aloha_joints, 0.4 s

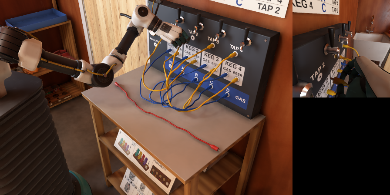R joints 45 32 77 -28 -92 100, 544 -615 259, 49 -39 -78, -41 -89 18, 2, tips 17 34 106, 19 56 109, 6 45 63, -10 43 56, -22 41 51. Torso joints 296. Base. Camera -507 -947 754, 73 37 -58, 43 -90 -4
[0.793, 0.557, 1.348, -0.488, -1.602, 1.745, 0.02, 0.017, 0.034, 0.106, 0.019, 0.056, 0.109, 0.006, 0.045, 0.063, -0.010, 0.043, 0.056, -0.022, 0.041, 0.051, 0.296, 0.000, 0.000, 0.000]

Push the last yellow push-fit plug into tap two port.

[0.846, 0.538, 1.226, -0.509, -1.525, 1.771, 0.00, 0.019, 0.048, 0.098, 0.022, 0.037, 0.097, 0.006, 0.045, 0.063, -0.010, 0.043, 0.056, -0.021, 0.041, 0.051, 0.296, 0.000, 0.000, 0.000]
